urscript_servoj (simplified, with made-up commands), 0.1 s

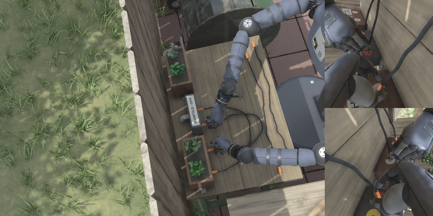R joints 78 -2 -94 58 54 -30 -25, 685 167 48, 70 -2 -71, 3 100 0, 8, tips 15 30 124, 15 64 126, 7 43 69, -10 41 60, -21 39 55. L joints 71 55 -82 73 124 -36 -112, 688 301 49, 70 0 -71, 1 100 0, 8, tips 15 -31 124, 15 -64 125, 7 -44 68, -10 -42 61, -22 -39 55. Torso joints 681. Base. Camera 764 845 1894, 6 -40 -91, -97 18 -15
right: servoj([1.3568, -0.0401, -1.6321, 1.0109, 0.9374, -0.5198, -0.4354])
right: rq_move(233)
right: set_thumb([0.015, 0.030, 0.124])
right: set_index([0.015, 0.064, 0.126])
right: set_middle([0.007, 0.043, 0.069])
right: set_ring([-0.010, 0.041, 0.060])
right: set_little([-0.021, 0.039, 0.055])
left: servoj([1.2419, 0.9522, -1.4265, 1.2737, 2.1610, -0.6351, -1.9625])
left: rq_move(234)
left: set_thumb([0.015, -0.031, 0.124])
left: set_index([0.015, -0.064, 0.125])
left: set_middle([0.007, -0.044, 0.068])
left: set_ring([-0.010, -0.042, 0.061])
left: set_little([-0.022, -0.039, 0.055])
set_torso([0.681])
set_base([0.000, 0.000, 0.0000])

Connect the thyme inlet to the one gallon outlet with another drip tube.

right: servoj([1.2755, 0.0034, -1.5793, 1.1387, 0.5659, -0.5497, -0.2572])
right: rq_move(234)
right: set_index([0.015, 0.063, 0.126])
right: set_middle([0.006, 0.043, 0.071])
right: set_ring([-0.010, 0.041, 0.065])
right: set_little([-0.021, 0.039, 0.057])
left: servoj([1.1414, 1.0145, -1.3622, 1.3779, 2.1971, -0.5099, -2.0958])
left: rq_move(235)
left: set_index([0.015, -0.062, 0.125])
left: set_middle([0.007, -0.044, 0.073])
left: set_ring([-0.010, -0.041, 0.065])
left: set_little([-0.021, -0.039, 0.057])
set_base([0.000, 0.000, 0.0001])
